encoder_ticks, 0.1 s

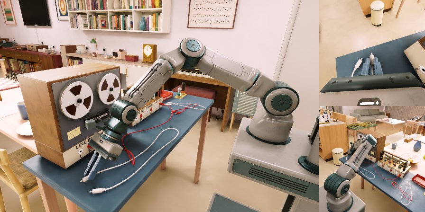R joints -10 64 50 86 -55 18 0, 539 515 838, 15 62 -77, 97 -24 0, 11. Torso joints 489. Base. Camera 138 806 1264, 45 -81 -38, -87 -49 3
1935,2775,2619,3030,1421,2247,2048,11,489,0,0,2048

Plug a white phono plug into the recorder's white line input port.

1859,2685,2492,3065,1423,2181,2223,0,488,0,0,2048
